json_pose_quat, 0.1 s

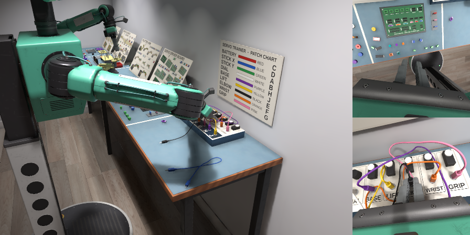R 736 -157 64, 71 0 -70, 0 -100 0, 10. L 410 396 343, 13 -21 -97, -33 -93 16, 19. Base. Camera 27 -1152 669, 40 80 -44, 90 -44 0
{"right": {"position": [0.736, -0.157, 0.064], "rotation": [0.002, 0.923, 0.000, 0.385], "gripper": 0.010}, "left": {"position": [0.410, 0.396, 0.343], "rotation": [0.093, 0.979, -0.160, 0.084], "gripper": 0.019}, "base": [0.000, 0.000, 0.000]}

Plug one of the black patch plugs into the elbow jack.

{"right": {"position": [0.735, -0.155, 0.062], "rotation": [0.026, 0.921, -0.070, 0.382], "gripper": 0.000}, "left": {"position": [0.410, 0.396, 0.344]}}
